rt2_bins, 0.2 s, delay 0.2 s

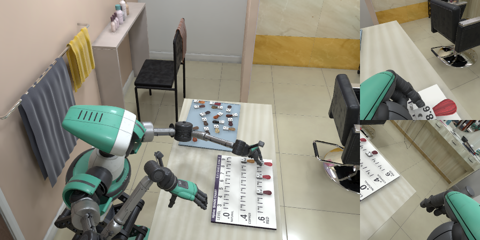R 502 -206 1171, 1 1 -100, 92 38 1, 96, tips 15 -12 123, 21 106 124, 4 106 125, -13 107 122, -28 104 102. L 730 373 898, 50 1 -86, 3 -100 0, 12, tips 16 -27 124, 16 -63 125, 6 -45 63, -10 -42 56, -22 -42 51. Base. Camera 735 -1010 2191, -24 76 -61, 96 28 -2

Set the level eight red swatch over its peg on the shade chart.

0 128 128 128 128 128 128 0 128 128 128 128 128 128 128 128 128 128 128 128 128 128 128 127 125 126 127 128 132 255 128 128 128 128 128 128 128 128 128 128 128 128 128 128 128 128 128 128
